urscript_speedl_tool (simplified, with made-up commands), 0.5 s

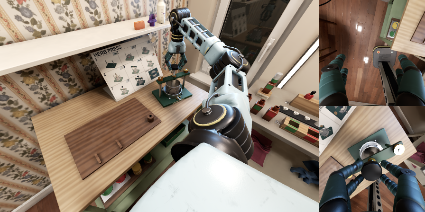R 85 343 626, 0 100 0, 100 0 3, 36, tips 19 -26 131, 19 27 131, -19 27 131, -19 -26 131. L -411 308 -92, 0 100 0, 56 0 83, 112, tips 19 66 131, 19 -66 131, -19 -66 131, -19 66 131. Base. Head -56 47. Camera 554, 0 73 69, 100 0 0

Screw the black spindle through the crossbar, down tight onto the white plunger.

right: speedl(in_tool([0.000, -0.001, 0.000, 0.00, 0.00, -0.53]), a=5)
right: rq_move(191)
right: set_thumb([0.000, 0.007, -0.001])
right: set_index([0.000, -0.012, -0.004])
right: set_middle([0.000, -0.010, -0.002])
right: set_ring([0.000, 0.012, -0.003])
left: speedl(in_tool([0.000, 0.000, 0.000, 0.00, 0.00, 0.00]), a=5)
left: rq_move(0)
left: set_thumb([0.000, 0.000, 0.000])
left: set_index([0.000, 0.000, 0.000])
left: set_middle([0.000, 0.000, 0.000])
left: set_ring([0.000, 0.000, 0.000])
set_base([0.000, 0.000, 0.000])
set_head([0.00, 0.00])
